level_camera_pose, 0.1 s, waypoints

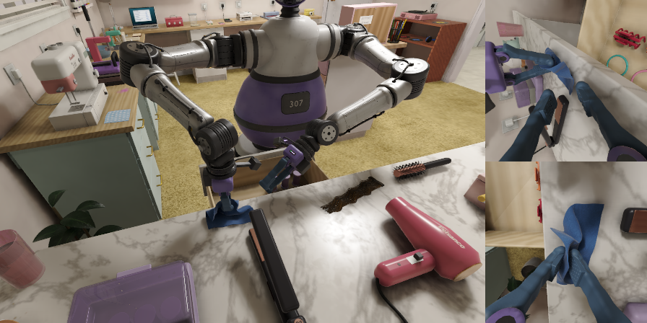R -56 483 441, 3 100 3, 6 3 -100, 2. L 55 461 488, -73 53 -44, 29 82 50, 30. Camera 694, -2 61 79, 100 3 0
R486621360503600503506503400002 L514615372427553456529582550030

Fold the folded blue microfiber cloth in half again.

R486621360504600504499504400000 L513615372427552455519578559033
